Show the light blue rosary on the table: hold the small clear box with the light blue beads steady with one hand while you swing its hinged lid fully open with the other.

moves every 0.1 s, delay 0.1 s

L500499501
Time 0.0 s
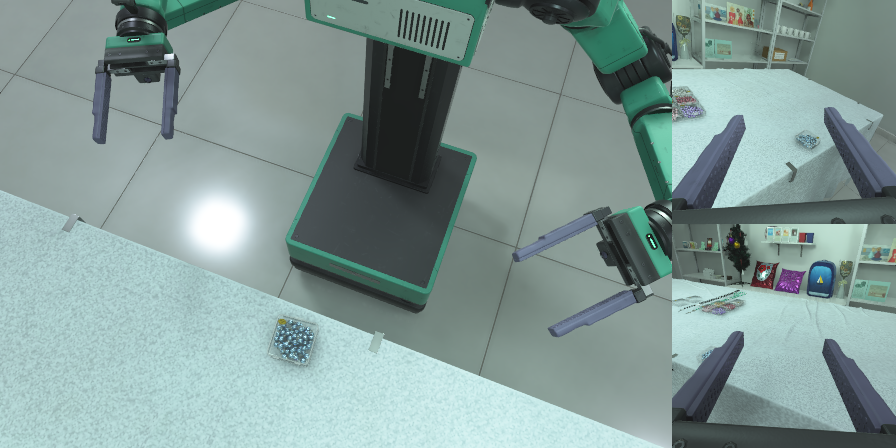C566 R434658348503510401400506497080e480675455 L555654292409508459459469586080e611671385

Le506494502
R500499501 Le515485504
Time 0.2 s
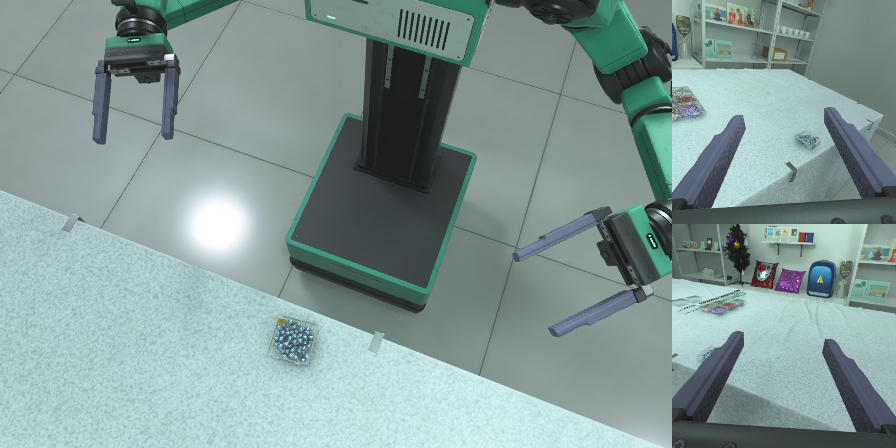C566 R434658348503511401400506497080e480675455 L555654292409508459459469586080e611671385

Le520479505
Le520477504
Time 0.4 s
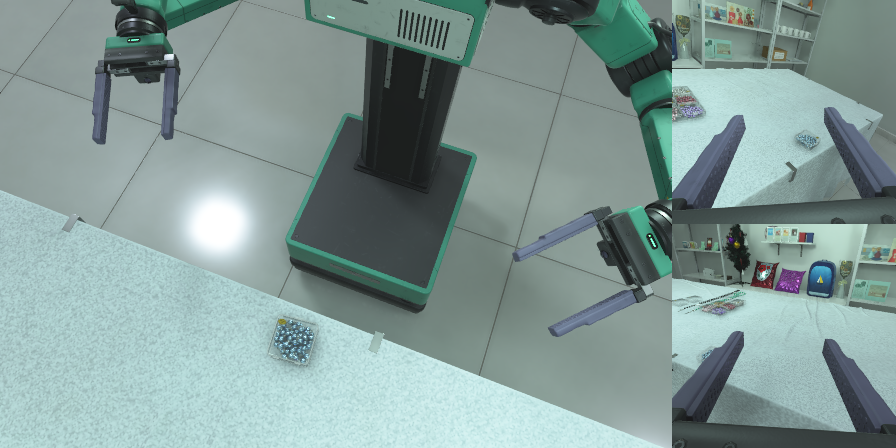C566 R434658348503510401400506497080e480675455 L555654292409508459459469586080e616665387

R500500500500500500460 Le518476503
R501502496502500499460 L492503500499497501500e509486505
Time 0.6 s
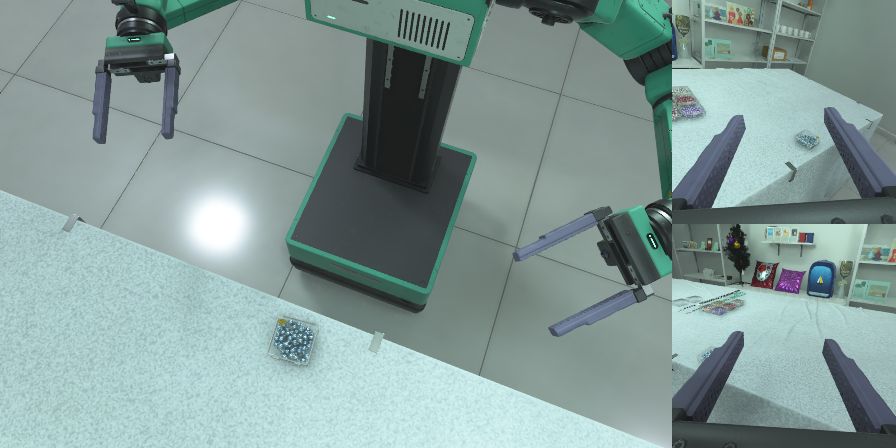C566 R434658348503510401400506497050e480675455 L555654292409508460459469586080e620660387

R504504489506499497460 L483508499499494501500
R508507481510499494460 L471514500498490501500
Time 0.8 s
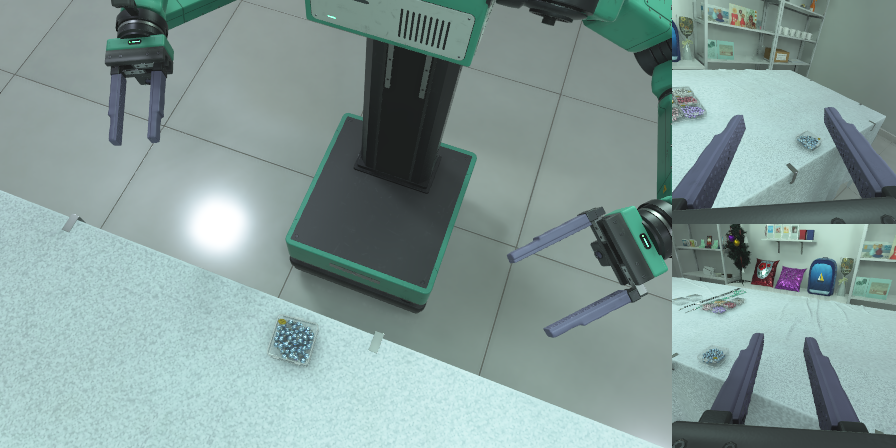C566 R434658347504513401400507497040e479675455 L553656292410507457457469585080e621659388

R511510474514499492500 L460519501498487500500
R513512471516498492500 L455521503497486500500
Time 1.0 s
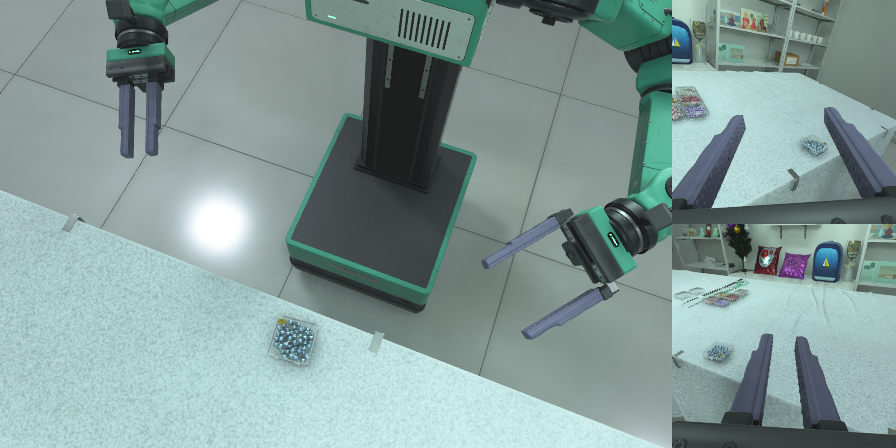C566 R437660341506521402401512497007e472674456 L546659292414506449450470581080e619661390

R514513471516498492500 L455521506497485499500
R516513472516498491500 L457520508498483497500
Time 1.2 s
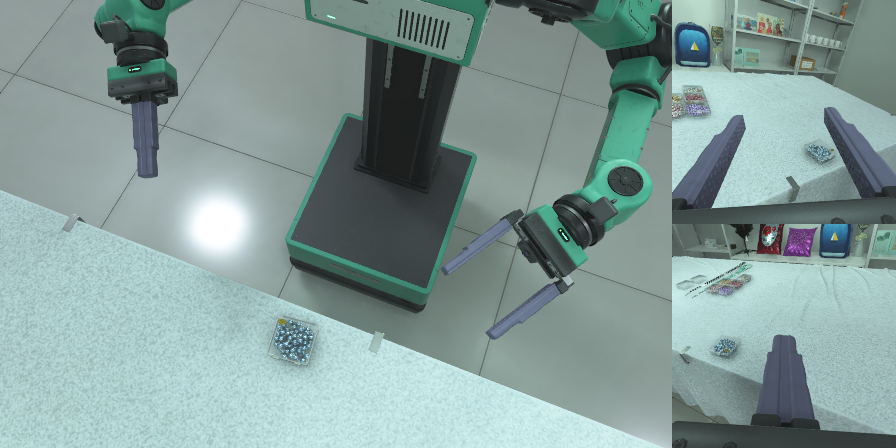C566 R439663335509532406402519497000e460673454 L536664293420505440441472576080e615665393

R517512474517499491500 L459519509499483496500
R518512476517499492500e461492461 L462519508500483496500e507500468
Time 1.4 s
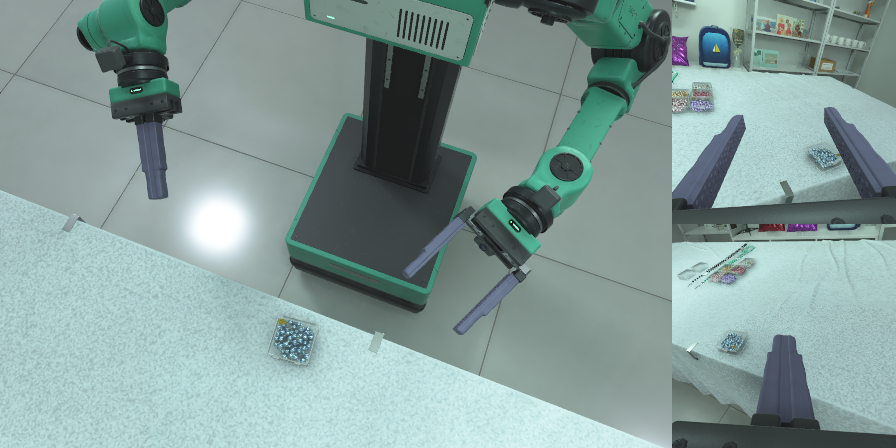C566 R443666328513543410403526499000e449672448 L527669294429507430431475568080e611668395

R520512477516498492500 L467522508502483495500e500506461
R522512478516498492500 L470529509505485492500e479521473
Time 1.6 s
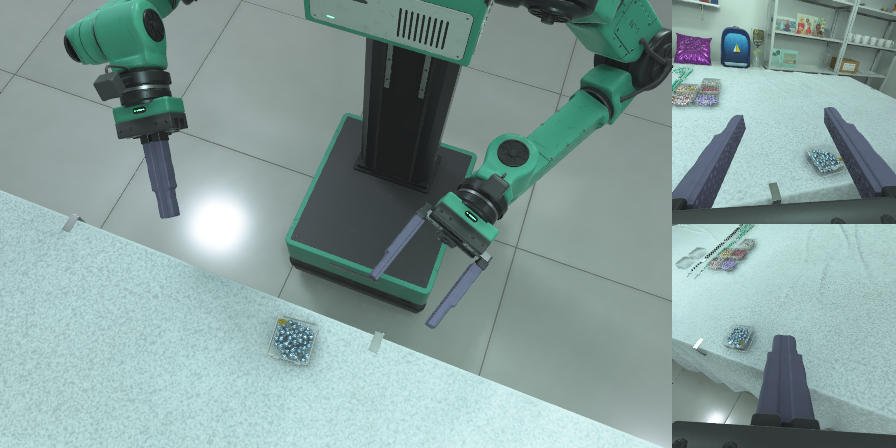C566 R447669323516553416405531502000e440670439 L518673296439508421422476558080e612669389

R523513480516498492500 L467533511507487490500
R525513481516498491500 L463534514508488490500
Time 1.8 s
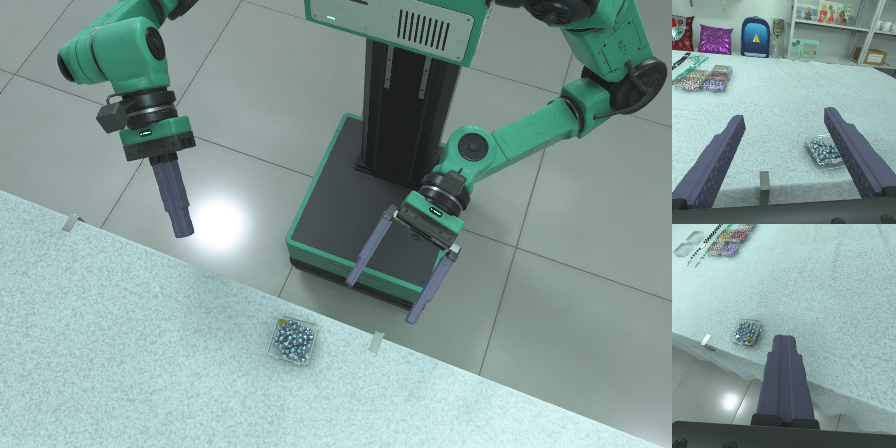C566 R451672318520561424407537505000e435668430 L512680298449515416415479548080e608673383

R527512482516498491500 L462533517508490489500
R530513483516498491500 L464533517508492488500
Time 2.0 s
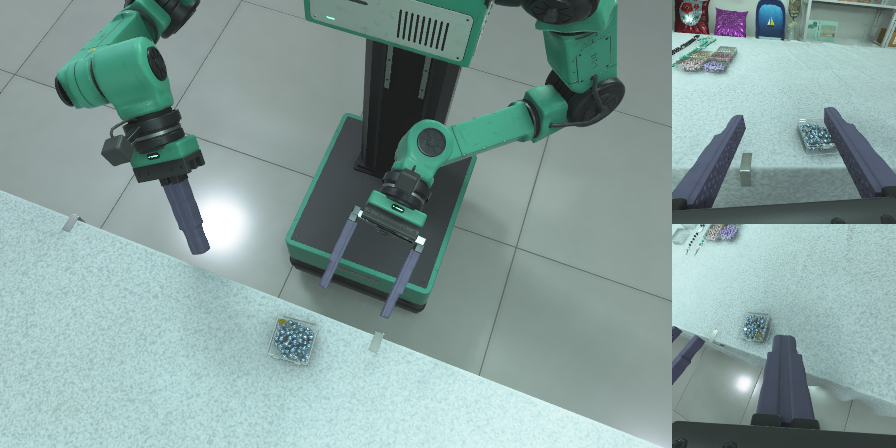C566 R457675313526568432410542508000e432668420 L503687301458524412409484539080e596681383

R532515485516498492500 L465532516508493487500
R532516487516498492500 L472526514506494489500
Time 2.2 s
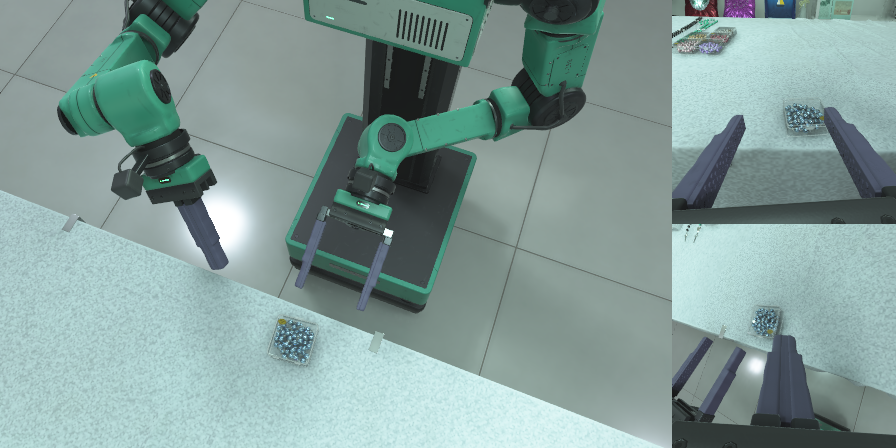C566 R463678310531574441413547513000e433668410 L495695304467533412406491532080e584685384

R531518489516498492500 L482516510504495492500
R526517492513499494500 L491508506503497495500
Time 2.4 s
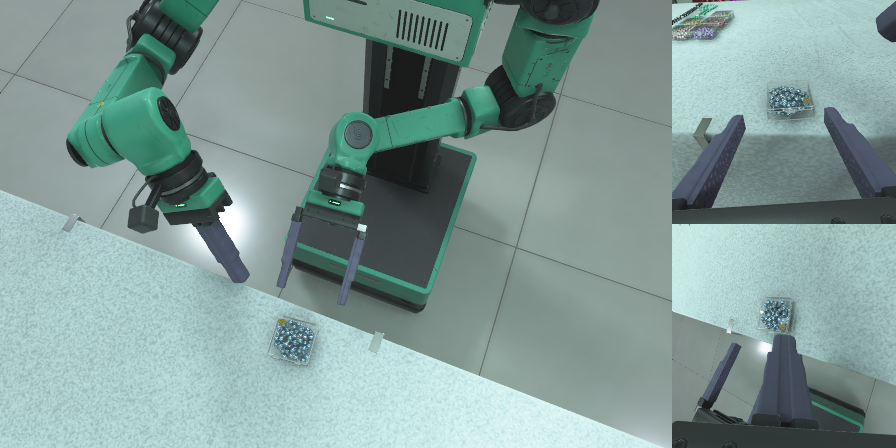C566 R469682307537579451416551518000e436667401 L489700307474538411404498528080e574686385

R519514496507499496500
R511509499503500498500e509505495
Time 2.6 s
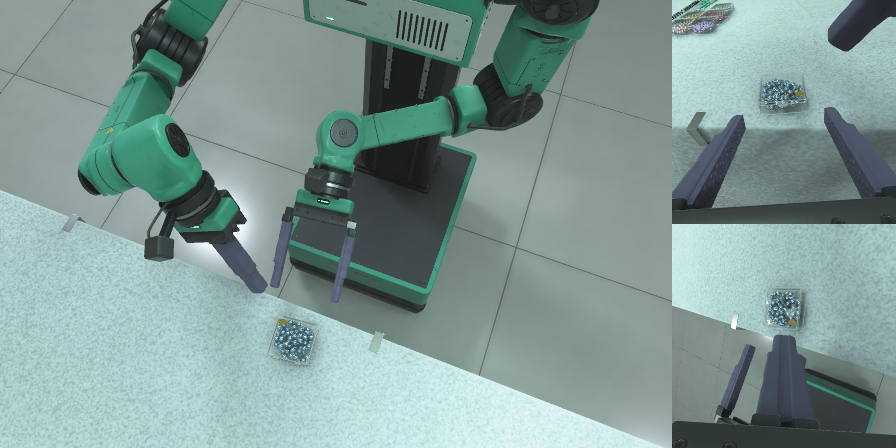C566 R474686305541581459418552522000e439667395 L487701308477541412403500526080e569687386

hold
R501500500
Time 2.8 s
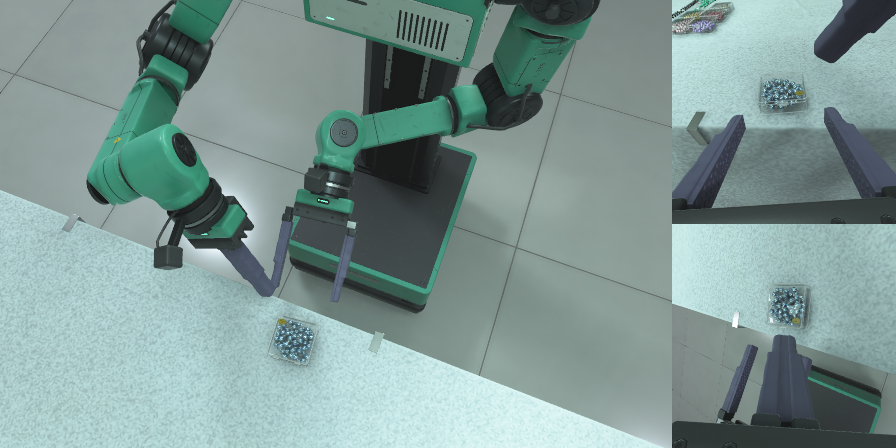C566 R476688305542582460418553523000e441668394 L488701308476541412403500526080e569687386

hold
hold
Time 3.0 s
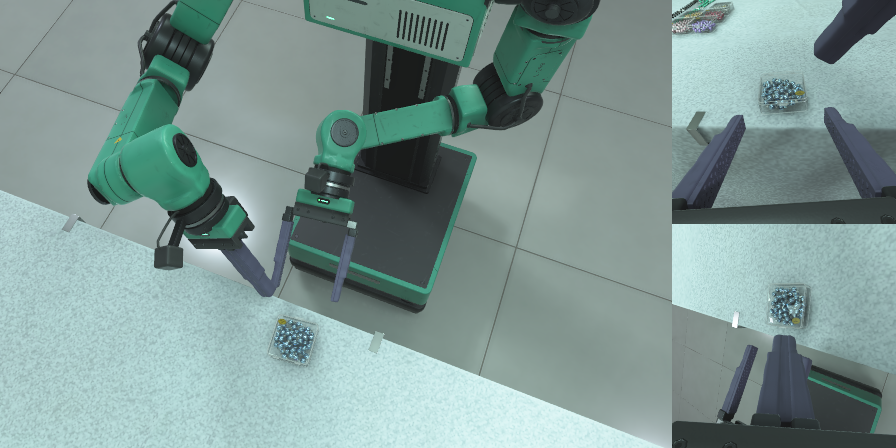C566 R476688305542582460418553523000e441668394 L488701308476541412403500526080e569687386

hold
R501498501
R501498502 L502499500
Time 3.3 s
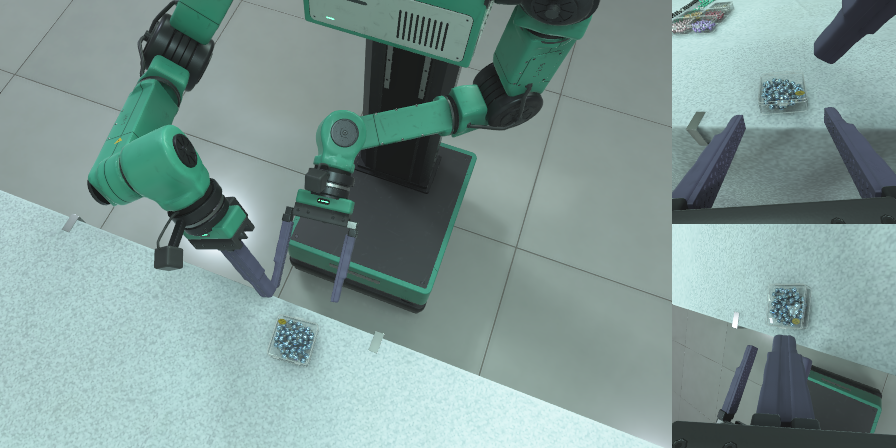C566 R476688304542582460418553523000e441668394 L488701308476541412403500526080e569687386

hold
R501499501
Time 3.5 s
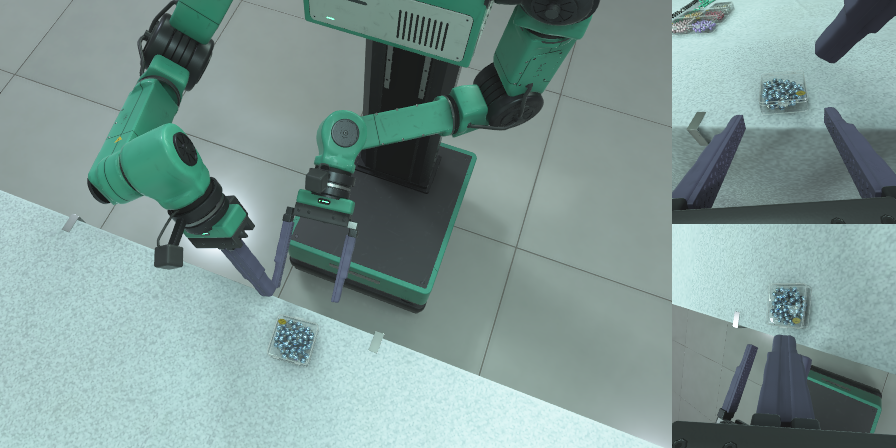C566 R476688305542581460418553523000e441668394 L488701308476541412403500526080e569687386

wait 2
L498503491495500501500
L496506482491500502500
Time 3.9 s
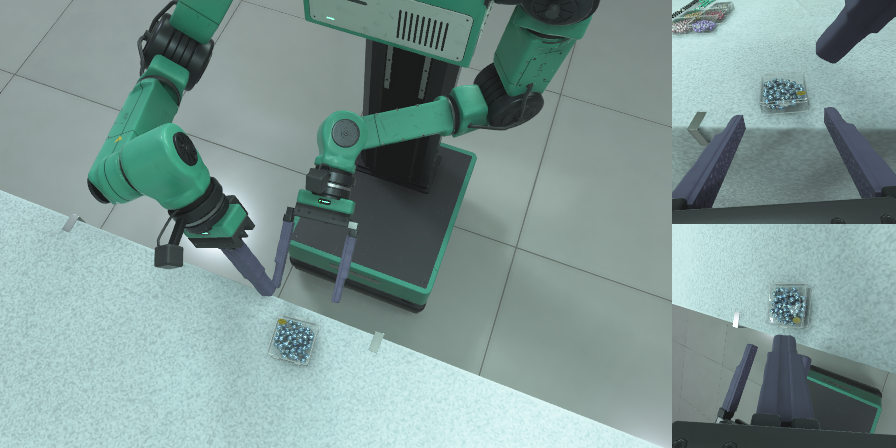C566 R476688305542582460418553523000e441668394 L488701308476541412403500526080e569687386

L495508480493500502500
L496508484496500502500
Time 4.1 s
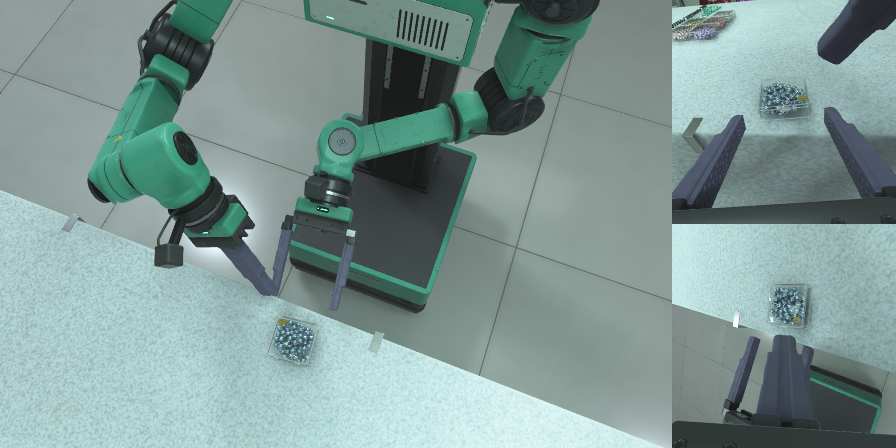C566 R476687305542581460418553523000e441668394 L487702304476534409403501526080e569687382

L498507490
R503500501 L500506495
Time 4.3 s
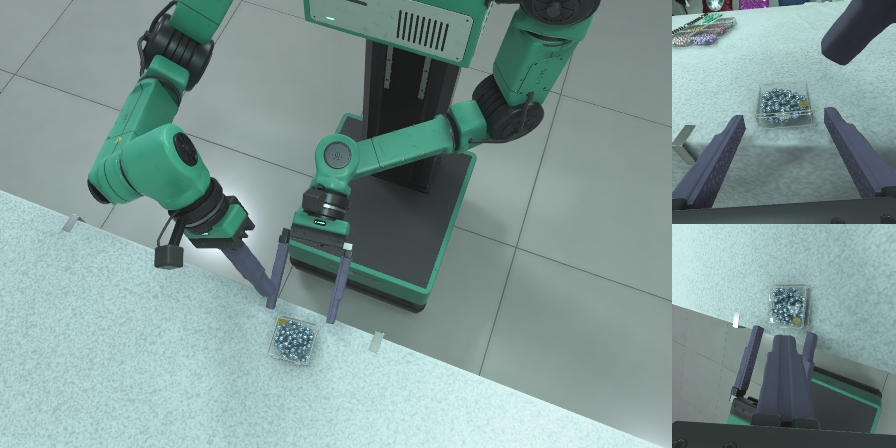C566 R476688305542582460418553523000e441668394 L486705300476531408403500526080e568687380

R511505502 L501504498
R520511502 L501503500500501500478
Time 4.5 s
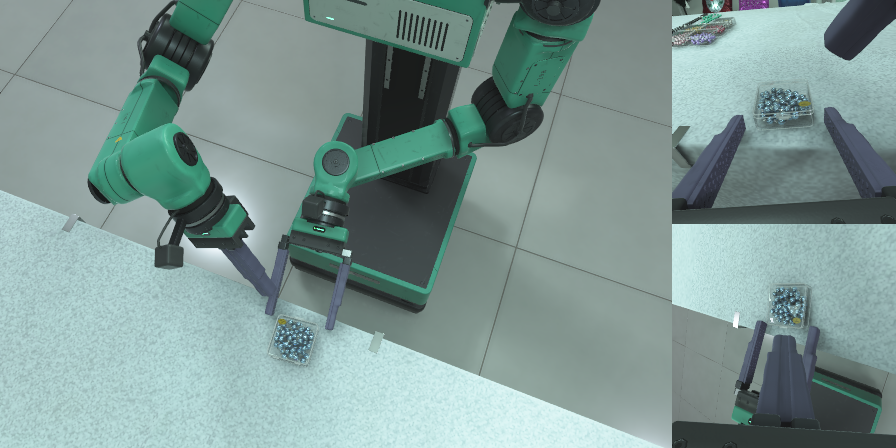C566 R477688305542582460418553523000e441668394 L485706298476531408403500526080e568687379

R522519500
R519526498
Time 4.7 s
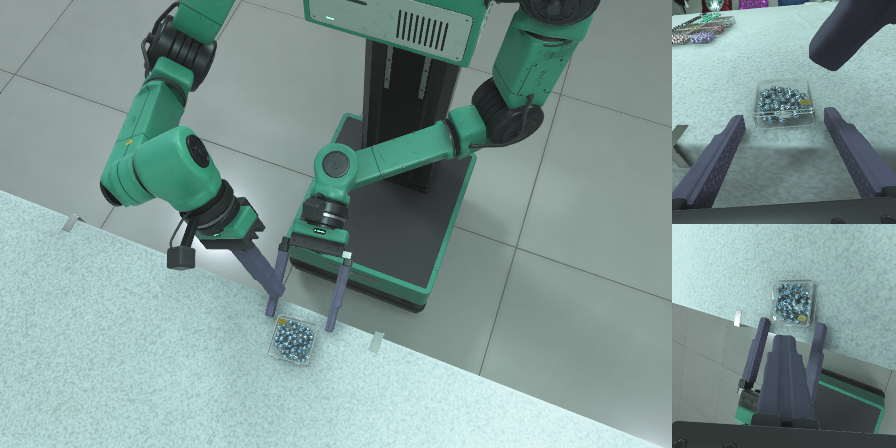C566 R481690305542581460418553523000e442670394 L485707298475531408403500526080e568687378

R513524498
R507518498
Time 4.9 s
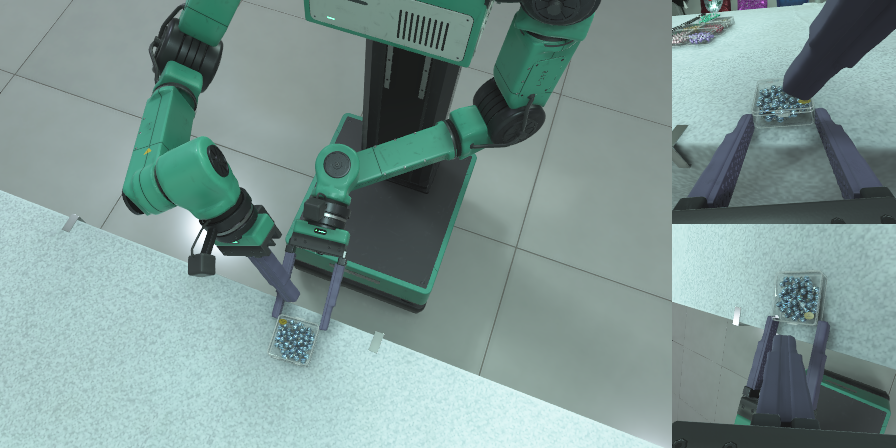C566 R485696304542582460418553523000e444671394 L486707298475530408404500526061e568687378

R503510499
L500500500501500500496
